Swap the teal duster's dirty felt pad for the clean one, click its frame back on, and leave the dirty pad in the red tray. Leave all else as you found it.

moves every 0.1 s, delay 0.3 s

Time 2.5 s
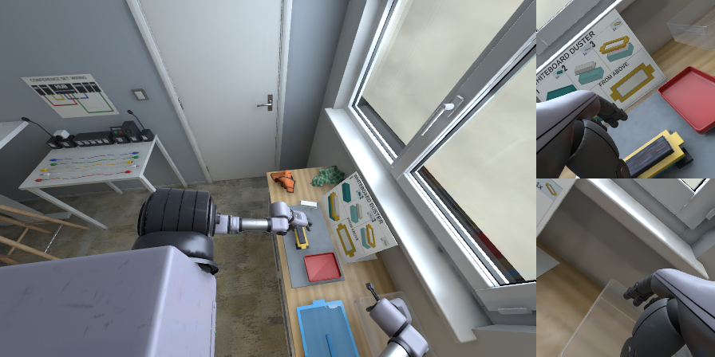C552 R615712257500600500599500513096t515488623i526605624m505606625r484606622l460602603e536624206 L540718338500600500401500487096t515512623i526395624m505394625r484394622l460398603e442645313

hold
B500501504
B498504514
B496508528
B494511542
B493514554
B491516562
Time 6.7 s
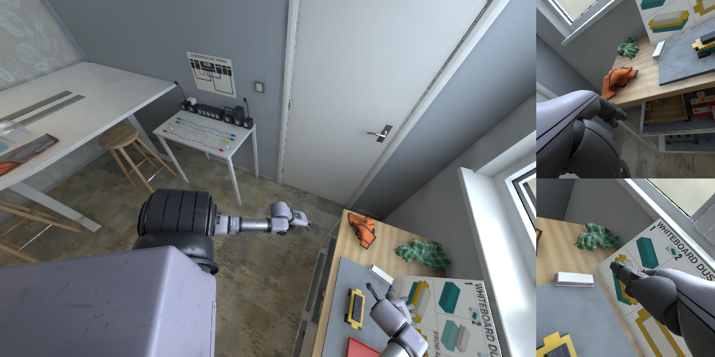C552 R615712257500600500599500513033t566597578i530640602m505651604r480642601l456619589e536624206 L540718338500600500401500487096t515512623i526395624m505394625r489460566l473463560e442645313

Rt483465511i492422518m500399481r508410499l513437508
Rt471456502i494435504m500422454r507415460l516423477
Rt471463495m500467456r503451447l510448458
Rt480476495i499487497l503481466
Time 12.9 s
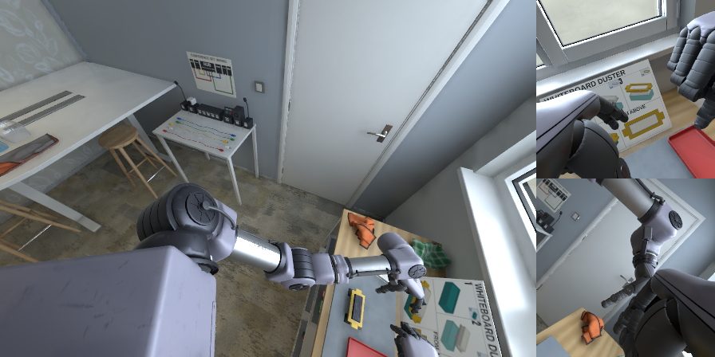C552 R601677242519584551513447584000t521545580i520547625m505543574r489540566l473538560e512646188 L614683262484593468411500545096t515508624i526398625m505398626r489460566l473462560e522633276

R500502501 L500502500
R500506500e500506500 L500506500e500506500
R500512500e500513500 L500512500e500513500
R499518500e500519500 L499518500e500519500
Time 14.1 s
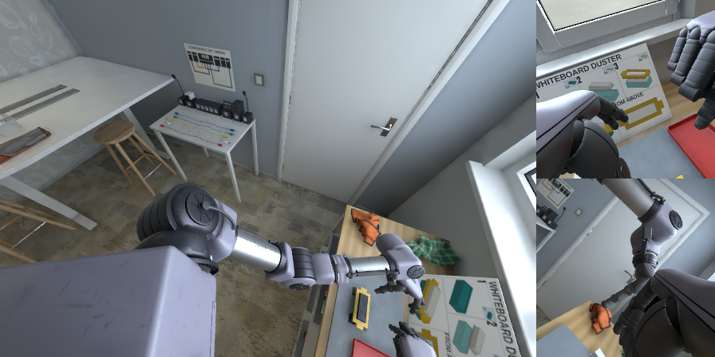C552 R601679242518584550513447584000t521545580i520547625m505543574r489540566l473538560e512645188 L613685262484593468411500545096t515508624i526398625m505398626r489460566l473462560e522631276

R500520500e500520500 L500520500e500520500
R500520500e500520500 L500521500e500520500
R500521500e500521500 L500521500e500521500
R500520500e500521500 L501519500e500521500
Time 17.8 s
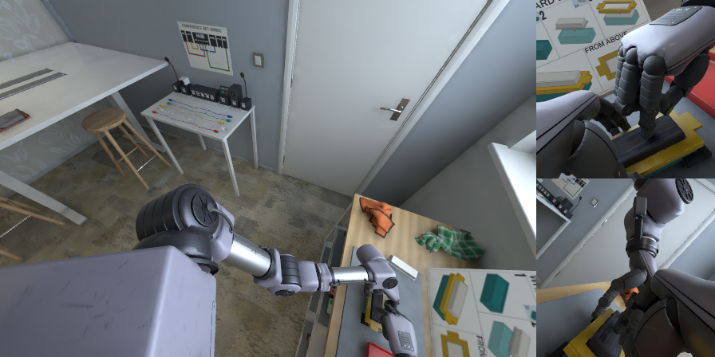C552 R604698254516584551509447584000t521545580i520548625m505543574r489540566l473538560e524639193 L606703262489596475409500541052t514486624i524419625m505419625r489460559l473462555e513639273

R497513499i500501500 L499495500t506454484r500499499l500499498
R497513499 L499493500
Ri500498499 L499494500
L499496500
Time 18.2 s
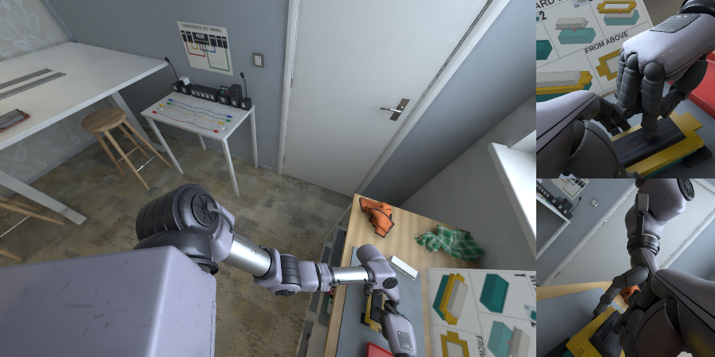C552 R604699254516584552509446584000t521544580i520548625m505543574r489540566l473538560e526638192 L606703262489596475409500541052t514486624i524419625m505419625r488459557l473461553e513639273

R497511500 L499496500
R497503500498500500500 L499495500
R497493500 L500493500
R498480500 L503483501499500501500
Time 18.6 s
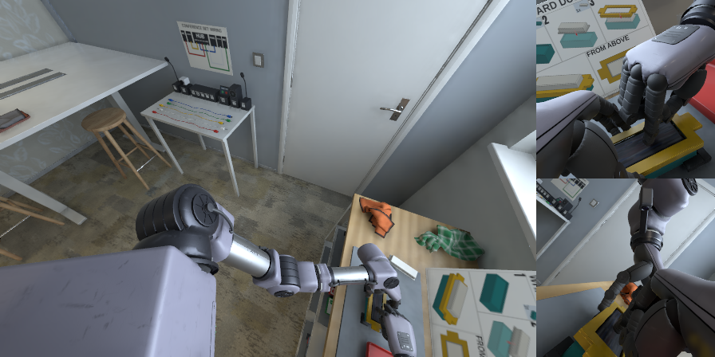C552 R604699254516584552509446584000t521544580i520548625m505543574r489540566l473538560e526638192 L606700262489596475409501541052t514486624i524419625m505419625r488458556l472461551e512640272

R499468497i500499500 L508473503497500502500
R497462490 L516472507495500502500
R494460482i500502501 L519477509494500503500
R493466478 L512487506496500502500
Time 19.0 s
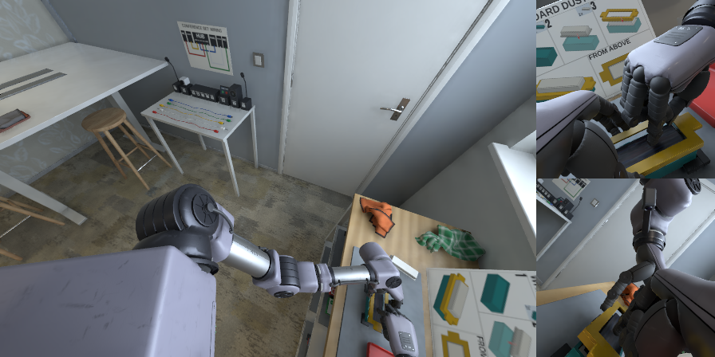C552 R604695254516585551509447585000t521544580i520545624m505543574r489540566l473538560e523639193 L606696262489596474409500541052t514486624i524419625m505419625r488458556l472461551e513639272

R494475481 L504496501
R496488488
hold
hold
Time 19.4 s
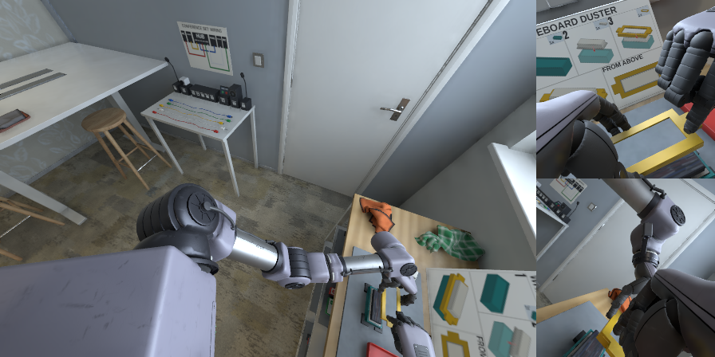C552 R602679247516585551509447585000t521544580i520546624m505543574r489540566l473538560e515644191 L613686265486594468409500541052t514486624i524419625m505419625r488458556l472461551e520635277

R500500501
hold
hold
hold
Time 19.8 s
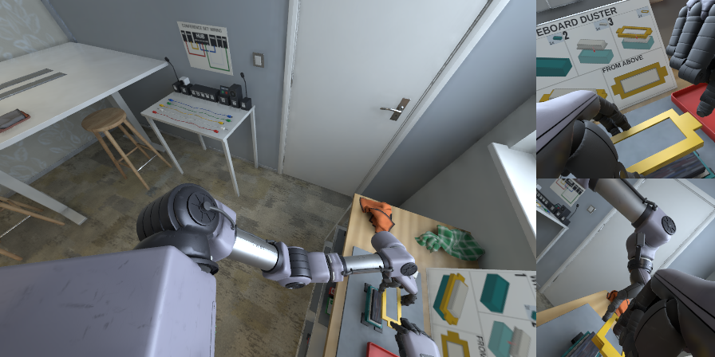C552 R601676244516585551509447585000t521544580i520547624m505543574r489540566l473538560e514645190 L613687265486594468409500541052t514486624i524419625m505419625r488458556l472461551e520635277

L500501499
hold
Lt507454483m500525492r500499500l500499499
hold
hold
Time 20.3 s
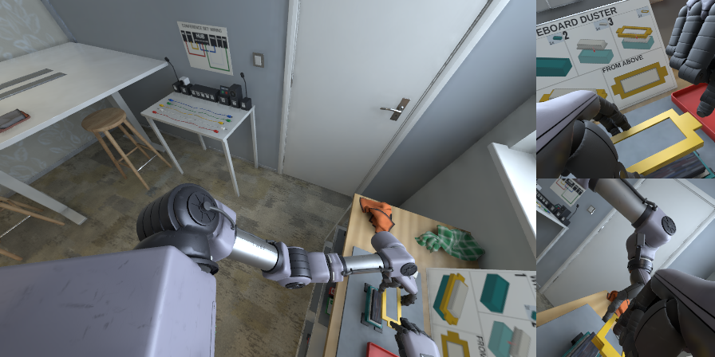C552 R601676244516585551509447585000t521544580i520547624m505543574r489540566l473538560e514645190 L613687264486594468409500541052t514486624i524419625m505419625r488458556l472461551e520635277

B501502500
B505508501
B511517502
B517526503
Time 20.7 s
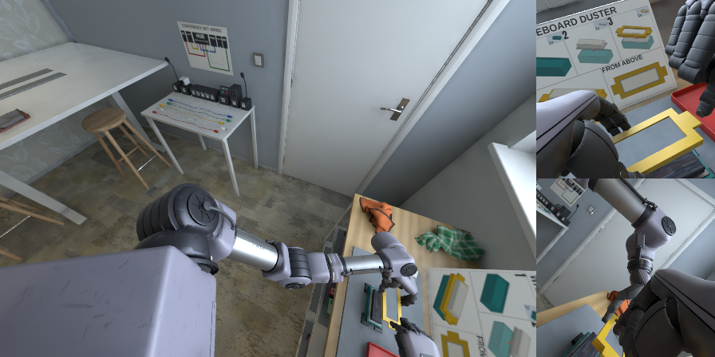C552 R601676244516585551509447585000t521544580i520547624m505543574r489540566l473538560e514645190 L612687264486594468409500541052t516486624i524419625m505419625r488457556l472460550e520635277

B522534504
L501499502 B527541506
B530547506
Lt504454484 B533552507
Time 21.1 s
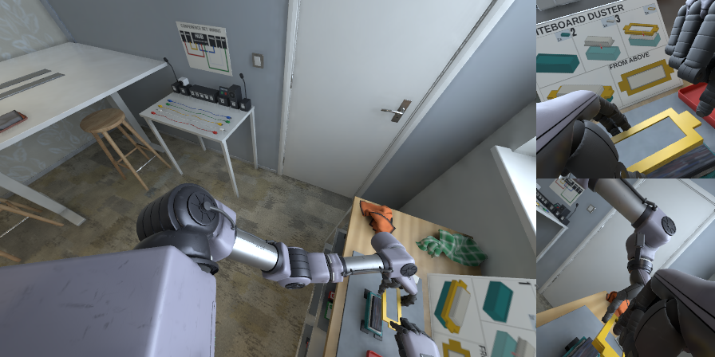C553 R601676244516585551509447585000t521544580i520547624m505543574r489540566l473538560e514645190 L612687264486594468409500541052t516486624i524419625m505419625r488457556l472460550e520635277

B535554507
B536555507
B536556507
B535554507
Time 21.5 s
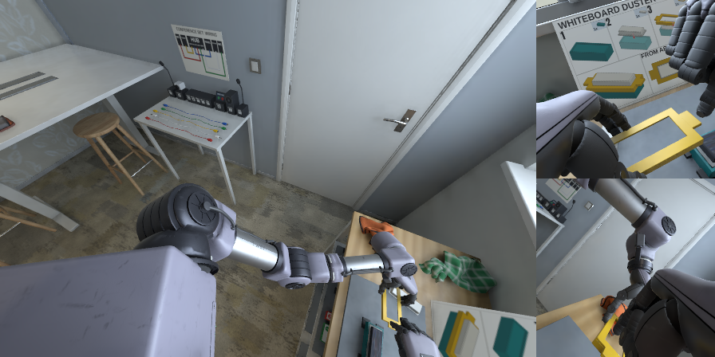C552 R601676244516585551509447585000t521544580i520547624m505543574r489540566l473538560e514645190 L613687264486594468409500541052t516486624i524419625m505419625r488457556l472460550e520635277

B534552507
B530547506
B527542505
B522535505
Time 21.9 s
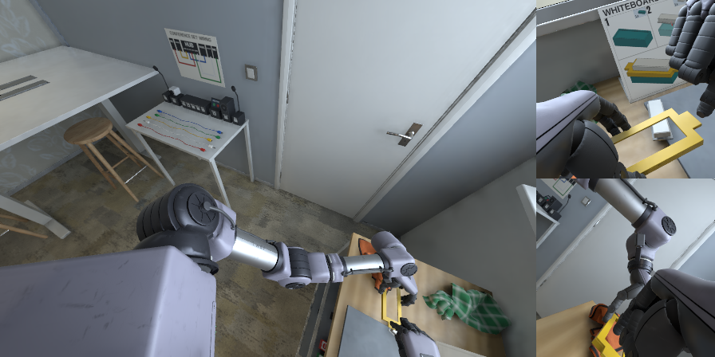C552 R601676244516585551509447585000t521544580i520547624m505543574r489540566l473538560e514645190 L613687264486594468409500541052t516486624i524419625m505419625r488457556l472460550e520635277

B517527504
B512518502
B506509501
hold
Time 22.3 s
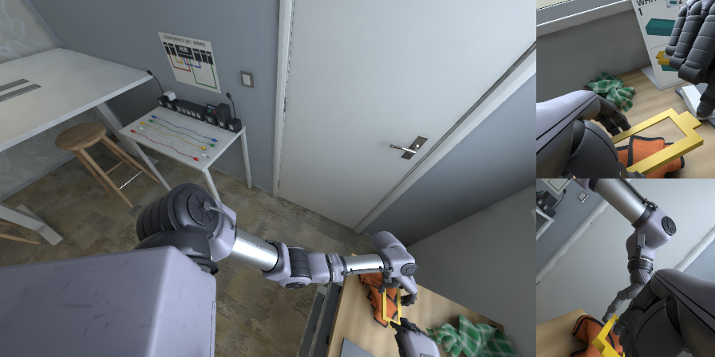C552 R601676244516585551509447585000t521544580i520547624m505543574r489540566l473538560e514645190 L613687265486594468409500541052t516486624i524419625m505419625r488457556l472460550e520635277

hold
hold
hold
hold
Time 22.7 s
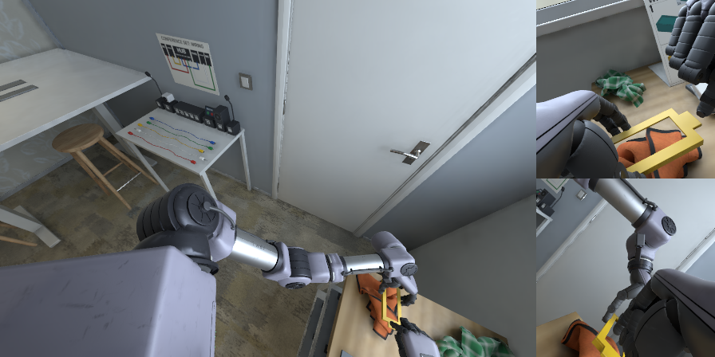C552 R601676244516585551509447585000t521544580i520547624m505543574r489540566l473538560e514645190 L613687265486594468409500541052t516486624i524419625m505419625r488457556l472460550e520635277

hold
Lt503454484
hold
hold
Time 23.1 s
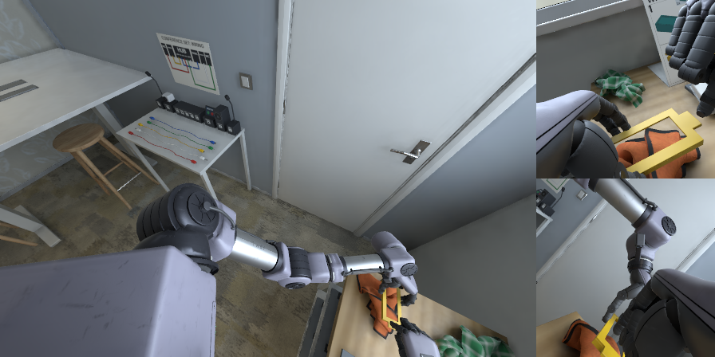C552 R601676244516585551509447585000t521544580i520547624m505543574r489540566l473538560e514645190 L613687264486594468409500541052t516486624i524419625m505419625r488457556l472460550e520635277

Rt500500502i500504501
Rt499499515i502518504m500501511
Rt497483537i503535505m500510532
Rt495455541i505551500m500538547
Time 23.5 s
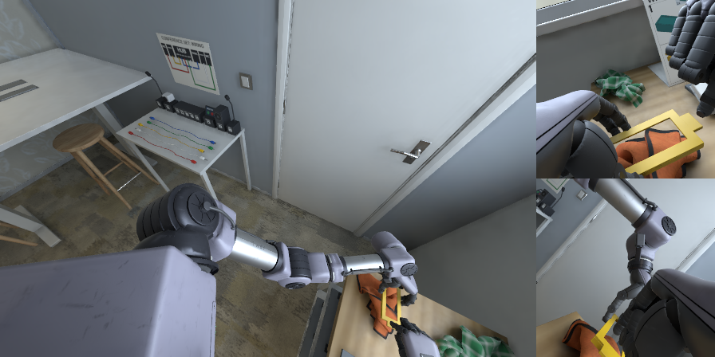C552 R601676244516585551509447585000t521544580i520547624m505543574r489540566l473538560e514645190 L613687264486594468409500541052t514486624i524419625m505419625r488457556l472460550e520635277

Rt495446526m500559537
Rt498461508i503527495m500546518 Lt507454484
Rt499482498m500528502
Rm500511499
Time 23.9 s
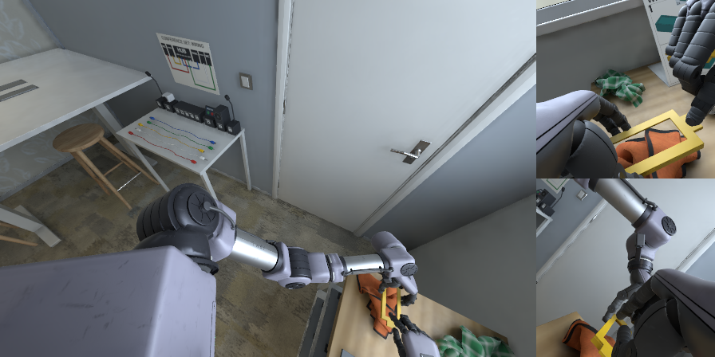C552 R601676244516585551509447585023t518529616i523579630m505554608r489540566l473538560e514645190 L613687264486594468409500541052t513486624i524419625m505419625r488457556l472460550e520635277

hold
hold
R496500484499507505500t500506501i500498501m500497500
R492501466497515511500t500509501i499494501m500493500
